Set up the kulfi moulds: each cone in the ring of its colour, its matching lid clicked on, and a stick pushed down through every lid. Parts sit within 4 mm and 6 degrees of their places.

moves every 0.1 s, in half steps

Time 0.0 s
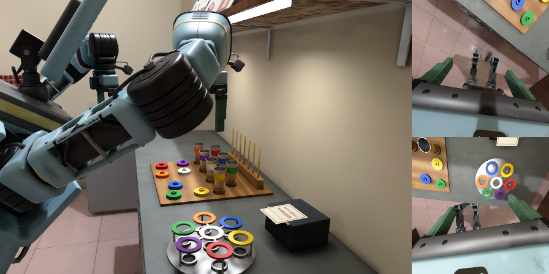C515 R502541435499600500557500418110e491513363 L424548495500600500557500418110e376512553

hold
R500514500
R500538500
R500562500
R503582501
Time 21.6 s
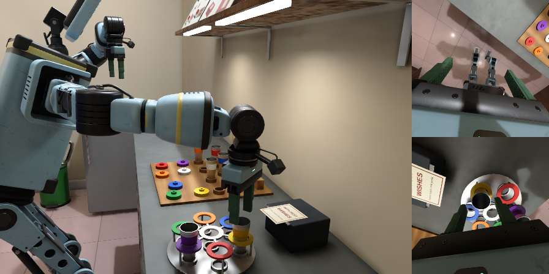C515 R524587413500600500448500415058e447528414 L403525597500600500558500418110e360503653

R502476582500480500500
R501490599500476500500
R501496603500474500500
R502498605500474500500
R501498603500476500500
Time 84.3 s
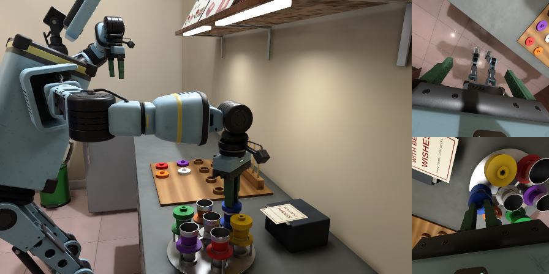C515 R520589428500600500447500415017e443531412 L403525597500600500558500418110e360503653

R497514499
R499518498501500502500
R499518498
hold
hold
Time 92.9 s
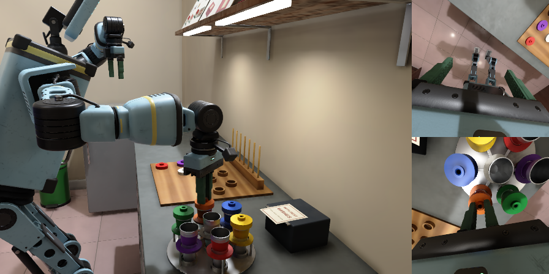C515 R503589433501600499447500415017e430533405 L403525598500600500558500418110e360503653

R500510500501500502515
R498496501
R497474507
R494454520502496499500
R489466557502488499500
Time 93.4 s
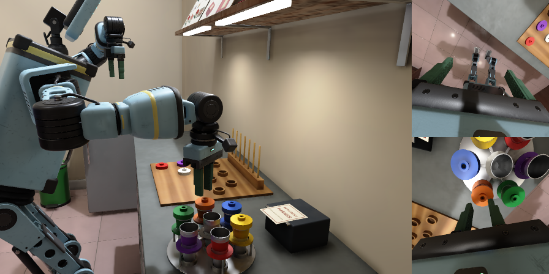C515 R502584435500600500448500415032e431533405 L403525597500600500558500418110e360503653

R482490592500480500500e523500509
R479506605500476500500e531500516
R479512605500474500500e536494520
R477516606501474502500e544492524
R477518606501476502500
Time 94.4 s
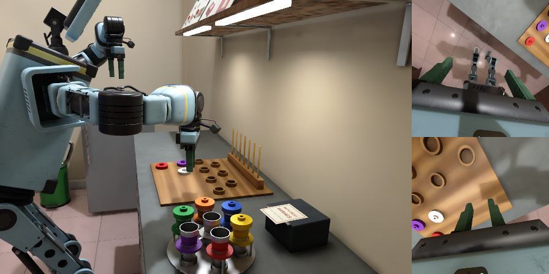C515 R490590494500600500494500400032e456530422 L403525597500600500558500418110e360503653

R479518605500476500500e563490574
R479518605500474500500e561490582
R478520604500474500500e555496584
R478516604502476499500e549498590
R478518601503478501500
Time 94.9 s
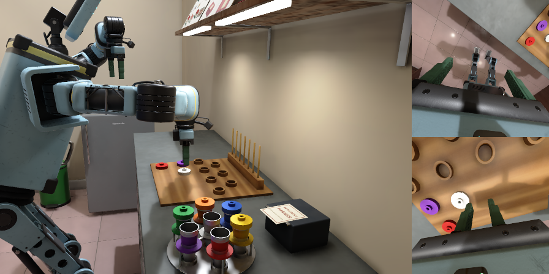C515 R483595523500600500517500401032e472528444 L403525598500600500558500418110e360503653

R482518584501480502500
R488518564500484500500
R494510535
R496504509500496500500
hold
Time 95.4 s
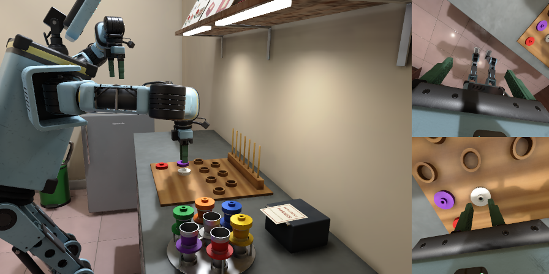C515 R481598534500600500527500404032e477529458 L403525598500600500558500418110e360503653

hold
hold
hold
R500516500
R500534500
R502542499
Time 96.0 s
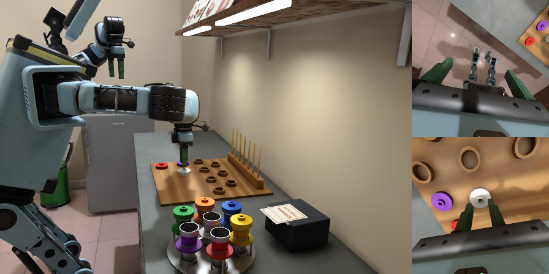C515 R481602534500600500527500404032e477531458 L403525597500600500558500418110e360503653

R502538499502500499468
R500526500
hold
R500502500
hold
hold
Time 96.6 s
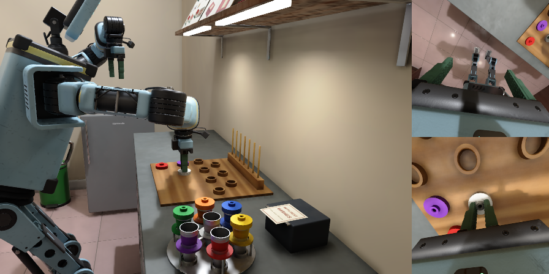C515 R481608534500600500527500404016e477533459 L403525598500600500558500418110e360503653

hold
hold
R500478493500502500500
R504454481500504500500e494474475
R514452447499512498500
R523466412500518496500
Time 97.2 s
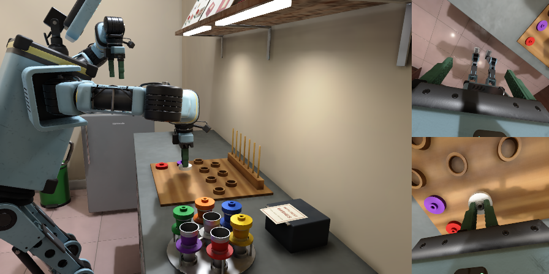C515 R483599526501600500521500402016e475530452 L403525598500600500558500418110e360503653

R528474398500522496500
R529476396500522496500
R529476399497522495500
R528476398497524495500
R526476399498522494500
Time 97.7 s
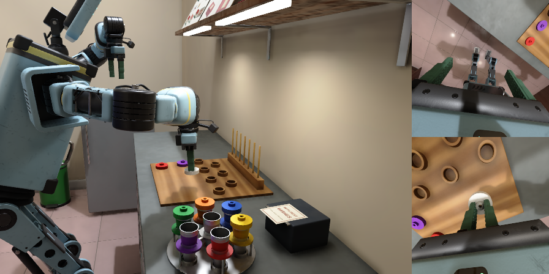C515 R490593500506600498502498400016e462529428 L403525598500600500558500418110e360503653

R529476396500522496500
R529476396500522496500
R528476398498524494500
R528476398498522494500
R528476398498522494500
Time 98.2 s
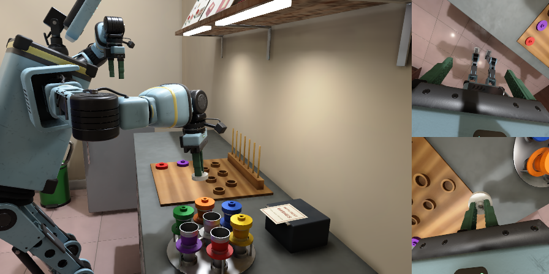C515 R499586469511599496479499402016e445530413 L403525598500600500558500418110e360503653

R528476398498522497500e452512469 Le500498500
R528476398498522497500e458516474
R529480399498522494500e463512478
R528482398498524494500e466506484
R528488395498524494500e473504487
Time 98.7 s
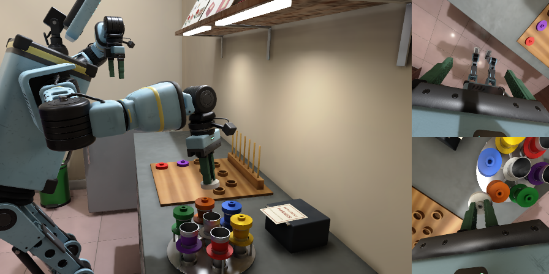C515 R507580441514599493458499409016e433533406 L403525597500600500558500418110e360502653

R528494398497522495500e476506489
R524498414498518497500
R518498434500514496500
R510498463
R504500488499502498500
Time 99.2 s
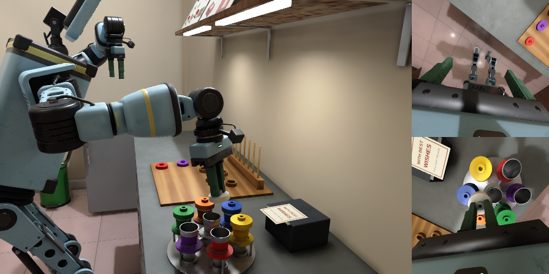C515 R511579423516598490447500415016e429534404 L403525597500600500558500418110e360503653

R500500500
hold
hold
hold
R483510480
R469522463
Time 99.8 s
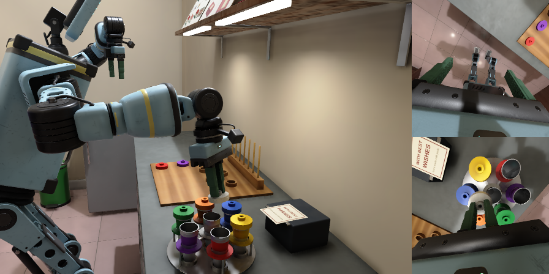C515 R511579423516598490447500415016e428534403 L403525598500600500558500418110e360503653

R472524463
R486522481e485510495
R496520493
R501518497
R505510497
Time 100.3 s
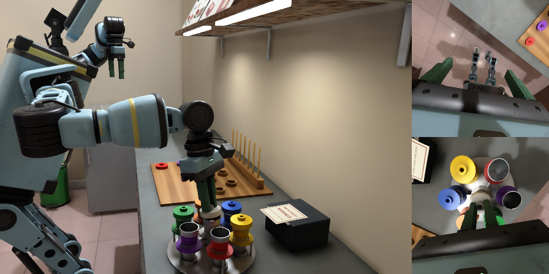C515 R506586416516598490447500415016e422536402 L403525598500600500558500418110e360503653

R508506495501500502500
R508504497506500510500
R505504497511500517500
R502506499513500520500
R498508501512500519500
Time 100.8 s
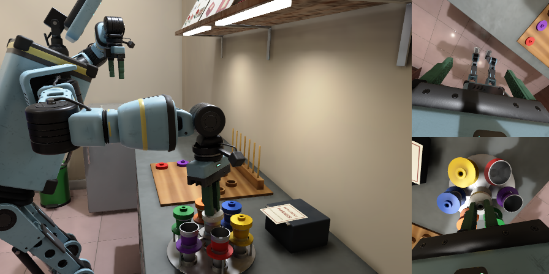C515 R508588415505600497447500415016e428534404 L403525598500600500558500418110e360503653

R497512502507500512500
R497516502
R498520501
R497524499
R500524500
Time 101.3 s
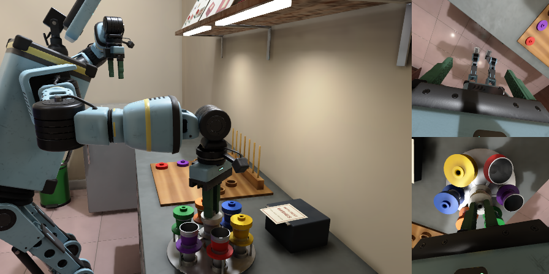C515 R507589416501600499446500416016e430534405 L403525598500600500558500418110e360503653

hold
hold
R500512500501500502516
R498498501
R497474507503498501500
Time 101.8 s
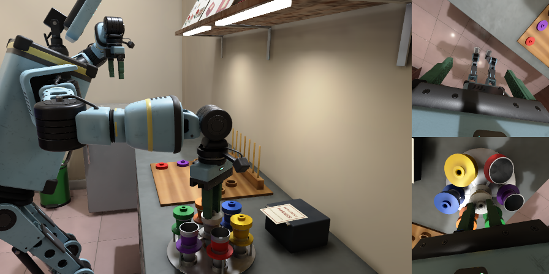C515 R507589416500600499447499415032e431534405 L403525598500600500558500418110e360503653

R491452520502496499500e495506496
R477464554500492500500e493508497
R467486590500486500500e491504496
R462500602500482500500e494500499
R462500604500480500500e503500501
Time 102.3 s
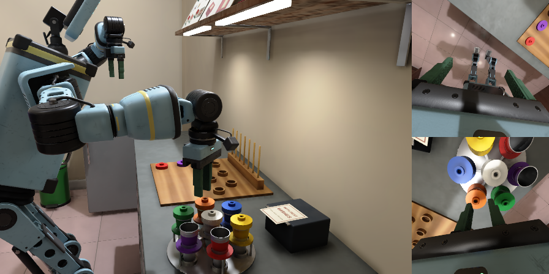C515 R501582433500600499456500410032e429534404 L403525598500600500558500418110e360502653

R462504604501480502500e510498505
R460508605503482501500e519496507
R461512603500482500500e524494511
R462512604500482500500e534492516
R462516604501482502500e542492521
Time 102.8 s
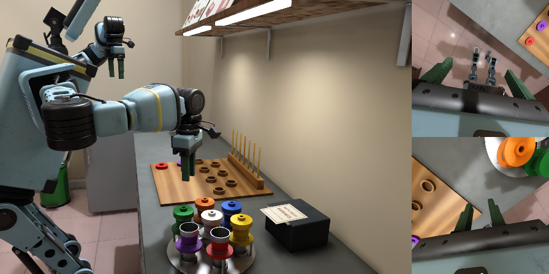C515 R490584461500600499472499404032e435533407 L403525597500600500558500418110e360503653

R461516603503480501500
R461516603502480499500
R462514604500482500500
R463514603501482502500
R462514602501482502500
